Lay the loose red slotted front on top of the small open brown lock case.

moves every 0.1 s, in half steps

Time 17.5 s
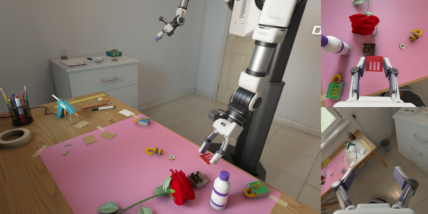C525 R493532618428556460481540590096e557428657 L546598379453585476455500589045e579473394

hold
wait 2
L493500492
L483504480
L470512463
L463520456
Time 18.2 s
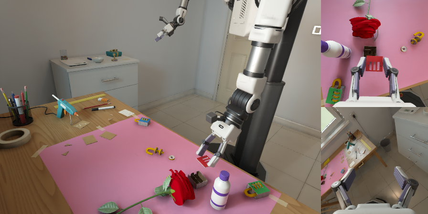C525 R494532618428556460481540590096e557428657 L542599376452585477455500590045e576475396

L465528460
L476532472
L489530485
L495522494499500502500
L500516500
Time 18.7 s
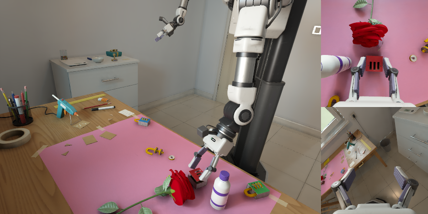C525 R493532617428557460481540590096e557428657 L536606369453585477456500590045e567484403

L502512501
hold
hold
hold
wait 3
L503498500
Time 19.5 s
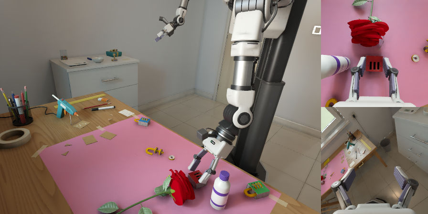C525 R493532618428556460481540590096e557428657 L536608369452585477456500590045e566487404

hold
hold
hold
L503498502500500500510
L503498502500500500503
L502498501500500500515
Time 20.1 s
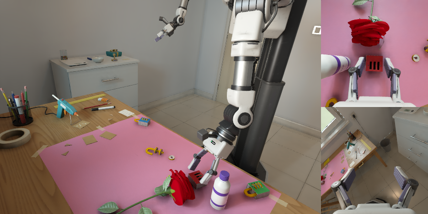C525 R493532618428556460481540590096e557428657 L537608369452585477456500590049e566487404

hold
hold
hold
L503494502
L503486502
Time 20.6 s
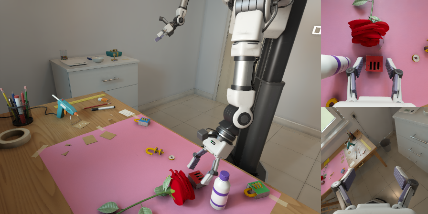C525 R493532618428556460481540590096e557428657 L537608369452585477456500590061e566487404

L504474505
L505460511500502500500
L509448519500504500500
L514442532500512500500
L518440543500518500517
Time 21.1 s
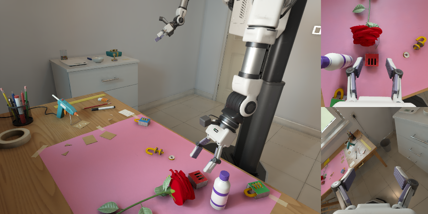C525 R493532618428556460481540590096e557428657 L538598373452585478460500592061e574476397

L521448550500520500500
L521456553502520501526
L519468546502518501500
L515474538502514501508
L512482528
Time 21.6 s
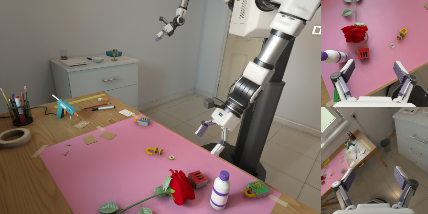C525 R494532618428556460481540590096e557428657 L542590383449585485473500596096e592469389

L507486520499504502500
hold
hold
hold
hold
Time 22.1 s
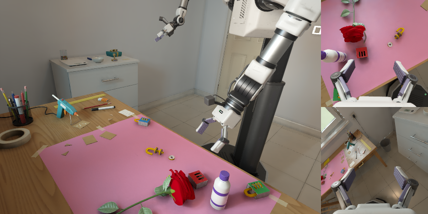C525 R493532618428556460481540590096e557428657 L543589385449585486474500596096e597469388

hold
hold
L503496502
hold
hold
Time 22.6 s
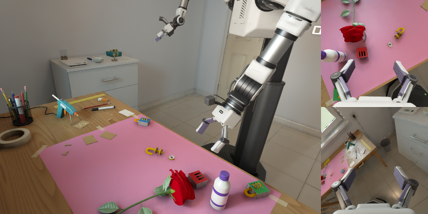C525 R493532617428556460481540590096e557428657 L543589385449585486474500596096e597469387

done
